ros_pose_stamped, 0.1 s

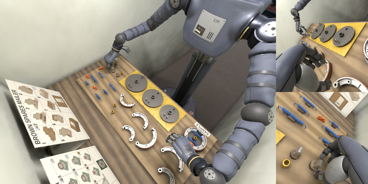R 463 -404 54, 0 0 -100, 100 0 0, 16, tips 15 26 124, 15 69 125, 6 43 74, -10 40 66, -21 39 59. L 565 272 144, 2 -24 -97, 44 87 -21, 40, tips 15 -19 124, 21 -74 126, 4 -74 125, -12 -75 122, -27 -77 109. Base. Camera 806 240 800, -39 -40 -83, -75 66 3
right_pose: {position: {x: 0.4630, y: -0.4038, z: 0.0537}, orientation: {x: -0.705, y: -0.709, z: 0.001, w: 0.001}}
right_gripper: {position: 0.0155}
right_thumb: {thumb_x: 0.0150, thumb_y: 0.0255, thumb_z: 0.1245}
right_index: {index_x: 0.0149, index_y: 0.0687, index_z: 0.1254}
right_middle: {middle_x: 0.0059, middle_y: 0.0433, middle_z: 0.0743}
right_ring: {ring_x: -0.0097, ring_y: 0.0404, ring_z: 0.0662}
right_little: {little_x: -0.0209, little_y: 0.0390, little_z: 0.0595}
left_pose: {position: {x: 0.5655, y: 0.2725, z: 0.1436}, orientation: {x: 0.224, y: 0.967, z: -0.116, w: 0.035}}
left_gripper: {position: 0.0400}
left_thumb: {thumb_x: 0.0150, thumb_y: -0.0193, thumb_z: 0.1245}
left_index: {index_x: 0.0210, index_y: -0.0743, index_z: 0.1255}
left_middle: {middle_x: 0.0041, middle_y: -0.0743, middle_z: 0.1253}
left_ring: {ring_x: -0.0124, ring_y: -0.0753, ring_z: 0.1217}
left_little: {little_x: -0.0274, little_y: -0.0772, little_z: 0.1094}
base: {forward: 0.0000, left: 0.0000, turn_left: 0.000}

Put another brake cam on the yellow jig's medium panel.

right_pose: {position: {x: 0.4630, y: -0.4036, z: 0.0507}, orientation: {x: -0.705, y: -0.709, z: 0.001, w: 0.001}}
right_gripper: {position: 0.0156}
right_thumb: {thumb_x: 0.0154, thumb_y: 0.0257, thumb_z: 0.1244}
right_index: {index_x: 0.0146, index_y: 0.0687, index_z: 0.1253}
right_middle: {middle_x: 0.0057, middle_y: 0.0432, middle_z: 0.0743}
right_ring: {ring_x: -0.0098, ring_y: 0.0403, ring_z: 0.0658}
right_little: {little_x: -0.0206, little_y: 0.0390, little_z: 0.0597}
left_pose: {position: {x: 0.5654, y: 0.2726, z: 0.1436}, orientation: {x: 0.224, y: 0.967, z: -0.116, w: 0.035}}
left_gripper: {position: 0.0403}
left_thumb: {thumb_x: 0.0152, thumb_y: -0.0190, thumb_z: 0.1245}
left_index: {index_x: 0.0210, index_y: -0.0741, index_z: 0.1257}
left_middle: {middle_x: 0.0041, middle_y: -0.0745, middle_z: 0.1253}
left_ring: {ring_x: -0.0125, ring_y: -0.0745, ring_z: 0.1217}
left_little: {little_x: -0.0272, little_y: -0.0773, little_z: 0.1095}
